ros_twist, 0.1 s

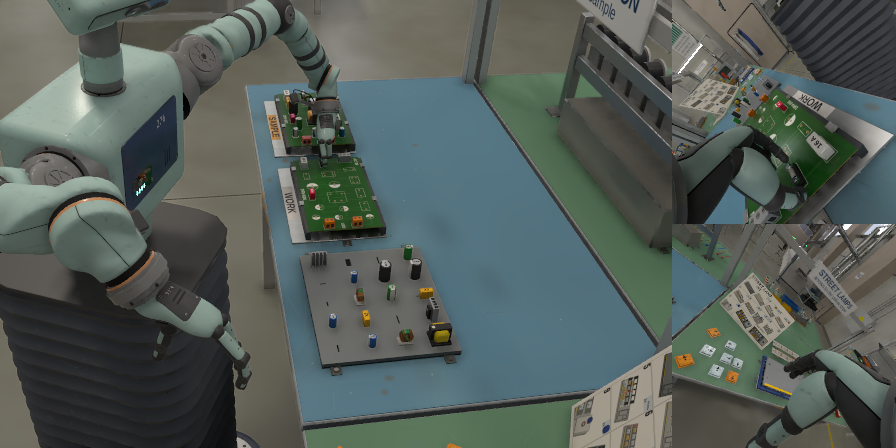R 366 -433 423, 0 0 -100, 100 0 0, 81, tips 13 -10 103, 18 89 104, 3 90 105. L 208 615 35, 0 0 -100, -43 90 0, 23, tips 13 -15 104, 13 -64 105, 6 -36 61. Base. Camera 635 -942 1040, -19 78 -60, 96 27 4

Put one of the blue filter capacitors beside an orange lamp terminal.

right_twist: {linear: {x: 0.000, y: 0.000, z: 0.000}, angular: {x: 0.00, y: 0.00, z: 0.00}}
right_gripper: {position: 0.081}
right_thumb: {thumb_x: 0.000, thumb_y: 0.000, thumb_z: 0.000}
right_index: {index_x: 0.000, index_y: 0.000, index_z: 0.000}
right_middle: {middle_x: 0.000, middle_y: 0.000, middle_z: 0.000}
left_twist: {linear: {x: 0.002, y: 0.001, z: 0.130}, angular: {x: 0.00, y: 0.00, z: 0.00}}
left_gripper: {position: 0.023}
left_thumb: {thumb_x: 0.000, thumb_y: 0.000, thumb_z: 0.000}
left_index: {index_x: 0.000, index_y: 0.000, index_z: 0.000}
left_middle: {middle_x: 0.000, middle_y: 0.000, middle_z: 0.000}
cmd_vel: {linear: {x: 0.000, y: 0.000}, angular: {z: 0.00}}
